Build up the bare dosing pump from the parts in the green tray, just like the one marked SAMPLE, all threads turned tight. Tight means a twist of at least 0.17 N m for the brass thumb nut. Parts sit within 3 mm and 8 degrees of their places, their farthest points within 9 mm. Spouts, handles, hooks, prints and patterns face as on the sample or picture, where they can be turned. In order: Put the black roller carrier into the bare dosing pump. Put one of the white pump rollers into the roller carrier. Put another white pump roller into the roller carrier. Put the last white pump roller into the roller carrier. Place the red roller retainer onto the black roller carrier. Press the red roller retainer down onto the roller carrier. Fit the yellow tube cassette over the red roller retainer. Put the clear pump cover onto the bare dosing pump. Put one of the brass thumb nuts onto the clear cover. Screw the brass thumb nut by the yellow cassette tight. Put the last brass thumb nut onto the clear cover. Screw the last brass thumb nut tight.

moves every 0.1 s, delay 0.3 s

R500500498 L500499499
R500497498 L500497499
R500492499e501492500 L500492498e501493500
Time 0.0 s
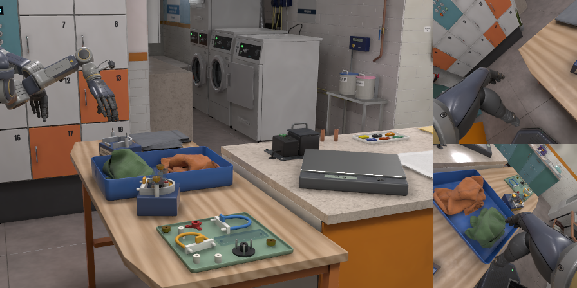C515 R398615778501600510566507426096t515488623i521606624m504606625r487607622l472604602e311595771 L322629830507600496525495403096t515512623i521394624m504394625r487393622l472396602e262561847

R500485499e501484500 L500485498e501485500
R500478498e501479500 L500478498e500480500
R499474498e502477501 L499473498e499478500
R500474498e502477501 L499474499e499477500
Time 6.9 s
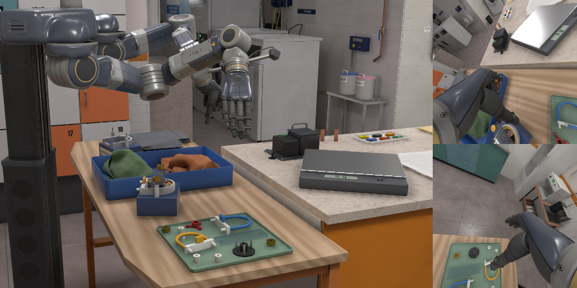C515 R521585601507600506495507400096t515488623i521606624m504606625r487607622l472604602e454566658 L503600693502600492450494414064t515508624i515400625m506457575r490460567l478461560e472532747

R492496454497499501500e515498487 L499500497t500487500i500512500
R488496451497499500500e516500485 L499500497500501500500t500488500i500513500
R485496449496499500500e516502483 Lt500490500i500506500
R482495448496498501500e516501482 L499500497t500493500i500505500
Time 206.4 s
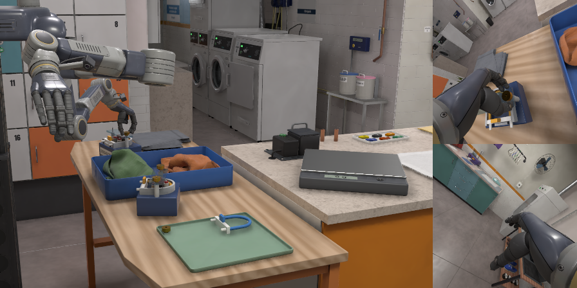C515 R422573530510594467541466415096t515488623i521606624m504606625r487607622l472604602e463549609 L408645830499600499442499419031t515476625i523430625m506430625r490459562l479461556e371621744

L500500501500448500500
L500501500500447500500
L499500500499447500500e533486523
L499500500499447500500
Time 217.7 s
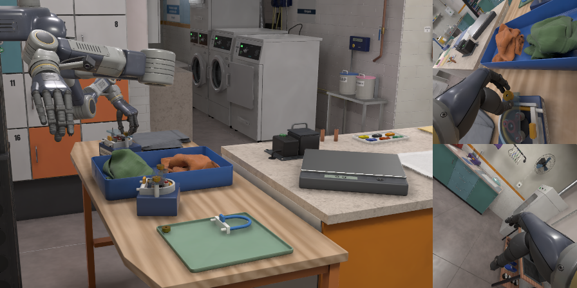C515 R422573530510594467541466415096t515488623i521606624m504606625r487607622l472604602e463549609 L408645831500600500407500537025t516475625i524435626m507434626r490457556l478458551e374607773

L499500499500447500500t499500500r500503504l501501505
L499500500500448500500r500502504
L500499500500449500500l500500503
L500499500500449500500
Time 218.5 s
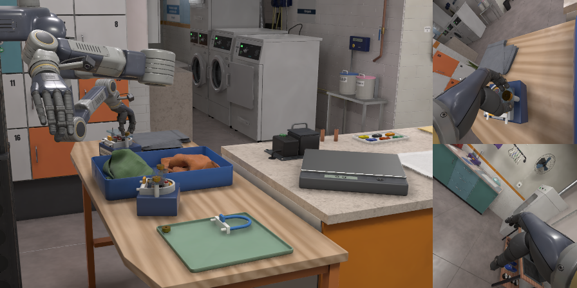C515 R422573530510594467541466415096t515488623i521606624m504606625r487607622l472604602e463549609 L408645830499600499464499407033t515478625i524430626m507429626r490461564l478461559e371621741

L499500500500446500500
L499500500499446500500
L499500500499446500500
L499500500499446501500
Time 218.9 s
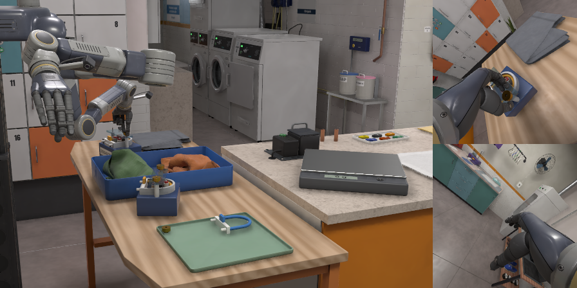C515 R422573530510594468541466415096t515488623i521606624m504606625r487607622l472604602e463549609 L408645831501600500540500408033t515477625i523430626m507429626r490460566l478461559e379619740

L499500500499447501500
L499499500500454500500
L499499500500463500500
L498499499500477500500
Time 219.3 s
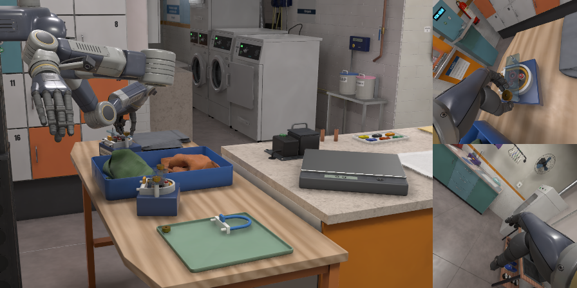C515 R422573530510594468541466415096t515488623i521606624m504606625r487607622l472604602e463549609 L408645831500600500594500466033t515477625i523430626m507429626r490460566l478461559e396610750

hold
L499499500
hold
Lt500496500i500503500m500503500
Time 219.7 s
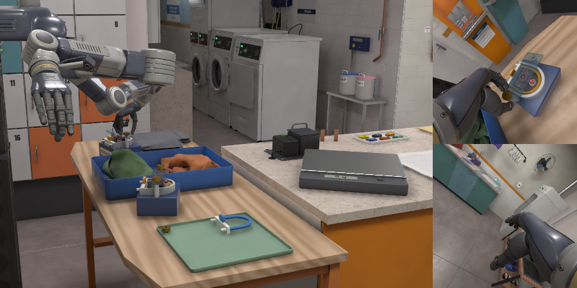C515 R422573530510594467541466415096t515488623i521606624m504606625r487607622l472604602e463549609 L408645831499600500599501511032t515477625i523430626m507429626r490460566l478461559e405599761

Lt500487500i500511500m500512500
L499500500500501499500t500495499i500502499m499502499
Lt500498499i500502499m499502499
L499500499500501500500t500494498i500503499m500504498
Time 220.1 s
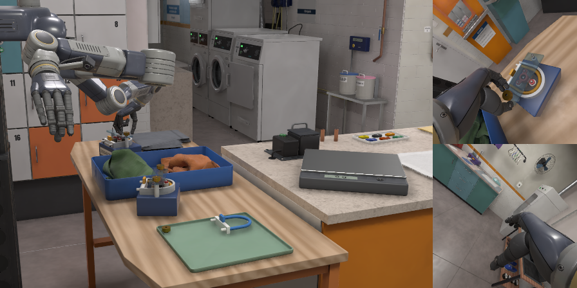C515 R422573530510594468541466415096t515488623i521606624m504606625r487607622l472604602e463549609 L408645831500600500599500511029t515475625i523431626m507431626r490460566l478461559e405599762

L499500499500505500500t500489498i500506500m500507499r500500498l501500499
L499500500500510500500t501485496i499508499m500508498r500500497l501500497
L499500500500525500500t501484496m499508498
L499500500500542500500r500500497l501500497
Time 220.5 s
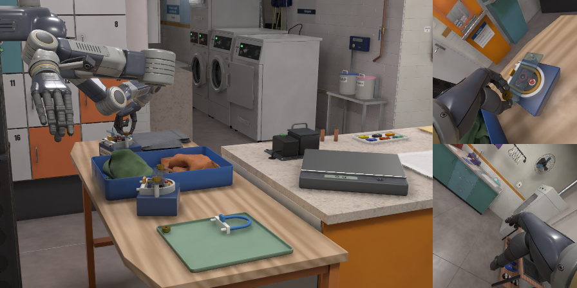C515 R422573530510594467541466415096t515488623i521606624m504606625r487607622l472604602e463549609 L408645831500600500600500509020t515471624i524436625m506435625r490460566l478461559e404599761

L499500500500552500500m500508497r500500497
L499500500500554500500r500500497l500500498
L499500500500554500500
L500500500500554500500r500500497l500500498
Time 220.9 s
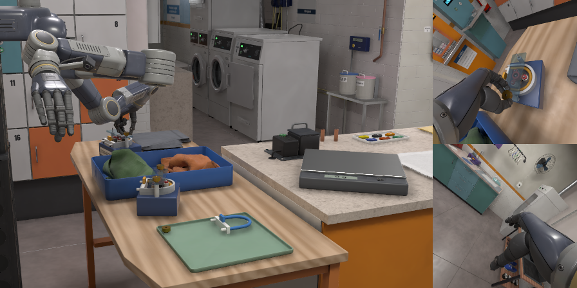C515 R422573530510594468541466415096t515488623i521606624m504606625r487607622l472604602e463549609 L408645831500600500593500463018t516470625i523437626m506436626r490460562l479461556e399607754

L500500500500553500500
L500500500500553500500
L500501500500553500500r500499498l500499499
L500500500500552500500
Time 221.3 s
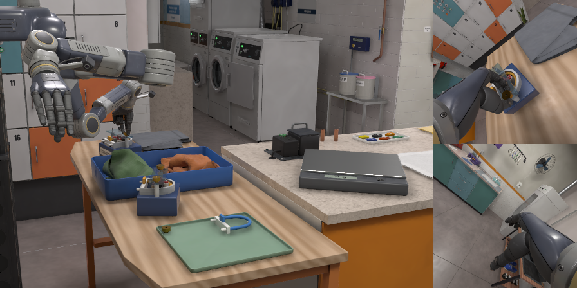C515 R422573530510594468541466415096t515488623i521606624m504606625r487607622l472604602e463549609 L408645830500600499537499407018t516470625i523437626m506436626r490460559l479461553e383618742

L500500500500551499500e488501511
L500501500500551499500r499499499l500499499
L500501500500552499500
L501500500500554500500
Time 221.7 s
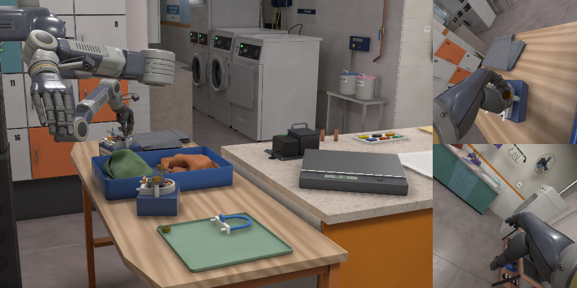C515 R422573530510594468541466415096t515488623i521606624m504606625r487607622l472604602e463549609 L408645830499600499461499408018t516470625i523438625m506436625r491459557l479460552e373621739

L501500500500554500500t500484495m500507498r500498499l500499499
L501501500499554499500
L501500500499555499500
L500500500500555500500
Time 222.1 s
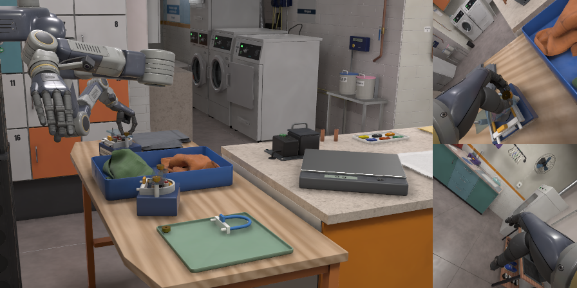C515 R422573530510594468541466415096t515488623i521606624m504606625r487607622l472604602e463549609 L408645830499600500412499453018t516471625i523438625m506437625r490459556l478459551e373619750

L500500500500549500500
L500500499499540500500
L500500499499526500500
L501500499499511500500
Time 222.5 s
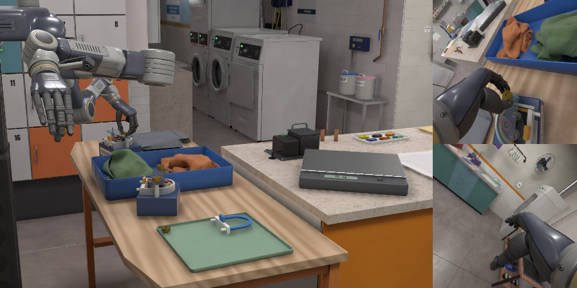C515 R422573530510594468541466415096t515488623i521606624m504606625r487607622l472604602e463549609 L408645830500600501405499531018t516471625i523438625m507437625r490457556l478458550e374610769

L501500499
Lt498484495
Lt498485496m499506498
Lt499493498i500503499m500503499
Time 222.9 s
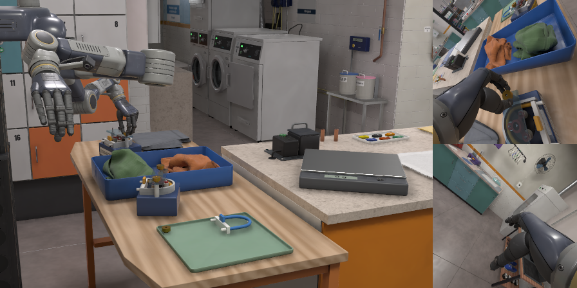C515 R422573530510594468541466415096t515488623i521606624m504606625r487607622l472604602e463549609 L408645830501600501425500566018t517471625i524438625m507437626r490457556l478458550e374603778

L501500499500499501500t501500500i500499500m501500500
L501500499500495501500t500502500i500498500m500498500
L501500499499490501500t500503500i500497500m500497500
L500500499499477500500t500503500i500496500m500496500
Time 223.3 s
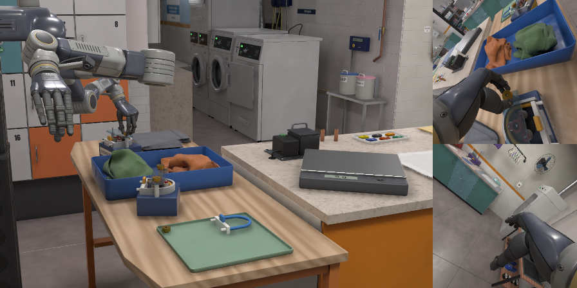C515 R422573530510594468541466415096t515488623i521606624m504606625r487607622l472604602e463549609 L408645830501600501425500566019t517471625i524437626m506436626r490457556l478458550e374603778

L500500499500460500500t499505500i500494500m500494500r500502502l500501502
L500499499500450500500r500501504l500501503
L499499498500447500500t499502500r500503504l501502506
L499500499500447500500r500501506l501501503
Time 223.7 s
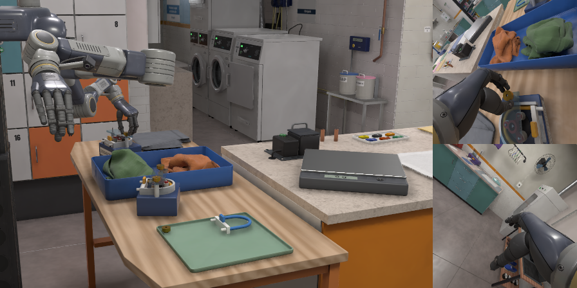C515 R422573530510594467541466415096t515488623i521606624m504606625r487607622l472604602e463549609 L408645831500600500410500543027t517475625i524433626m507433626r490457556l478458551e374606775

L499500500500447500500r500501503l501502504
L499499500500448500500t499499500m500501500r500500502
L499499500500449500500r500500502l501501503
L500500500500449500500l500500502
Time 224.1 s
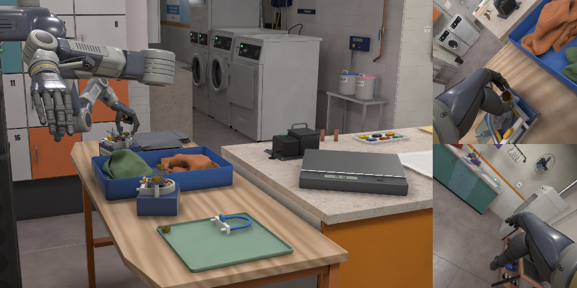C515 R422573530510594467541466415096t515488623i521606624m504606625r487607622l472604602e463549609 L408645830499600500403499476034t516478625i524429626m507429626r490460561l478460556e374617756

L500500500500449500500r500500502e506502480
L500500501500449500500r500500502
L500500501500448500500
L499500501500446500500
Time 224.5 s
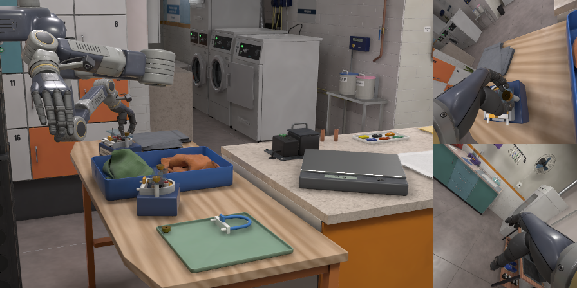C515 R422573530510594467541466415096t515488623i521606624m504606625r487607622l472604602e463549609 L408645830499600499456499410032t515477625i524429626m507430626r490460564l479461559e371621741

L499500500500446500500
L499500500500446500500
L499500500499446500500
L499500500499446500500
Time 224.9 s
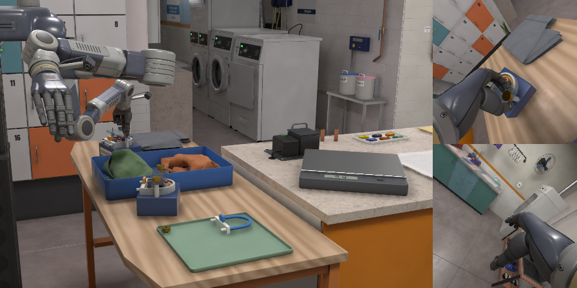C515 R422573530510594468541466415096t515488623i521606624m504606625r487607622l472604602e463549609 L408645831500600500533500406032t515477625i524429626m507430626r490460566l478461559e378620740

L499500500499446501500
L499499499499450501500
L499499499499459500500
L498499500500472500500
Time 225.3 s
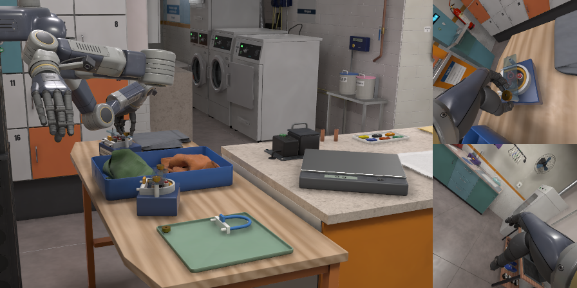C515 R422573530510594468541466415096t515488623i521606624m504606625r487607622l472604602e463549609 L408645831501600500591500458032t515477625i524429626m507430626r490460566l478461559e395611749

L498499500500487500500
hold
hold
L500500500500500499500
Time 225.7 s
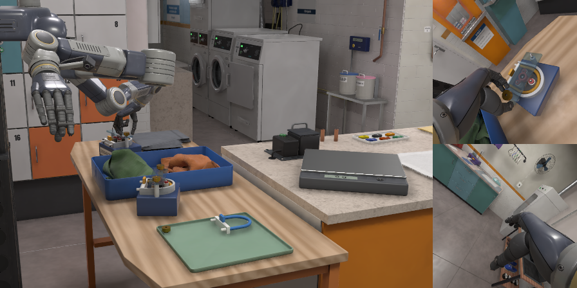C515 R422573530510594467541466415096t515488623i521606624m504606625r487607622l472604602e463549609 L408645831500600500599500510032t515477625i524429626m507430626r490460566l478461559e404599761

L500500500t500490500i500508500m500509500
Lt500494499i500506500m500505499
Lt500491498i499505499m500505498r500500499
L499499499t501487496i499505498m499506497r500500497l501499498
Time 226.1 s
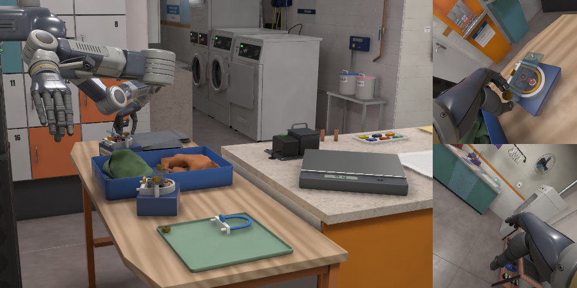C515 R422573530510594468541466415096t515488623i521606624m504606625r487607622l472604602e463549609 L408645831500600500599500511032t515477625i524430626m507430626r490460566l478461559e405599762

Lt502481494i499508497m499509496
Lt501488497i499505499m500506498r500500497l501499497
L498499499500510500500m500506498r500500497
L498499499500530500500t500489497r500500497l500500498e491520476
